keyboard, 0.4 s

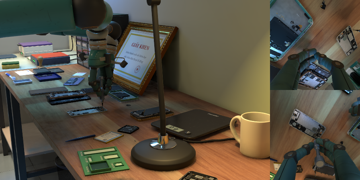R -125 315 1233, 1 100 0, 52 0 85, 4, tips 0 -10 145, 12 10 146, -12 12 146. L -137 352 1381, -19 95 -23, -34 -29 -90, 0, tips 0 6 145, 12 -4 146, -12 -3 146. Base. Camera 391, -1 25 97, 100 2 0

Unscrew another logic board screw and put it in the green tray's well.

R> d1 w2 e44 x4 thumb 0 7 -4 index 0 -5 -2 middle 0 -5 -3
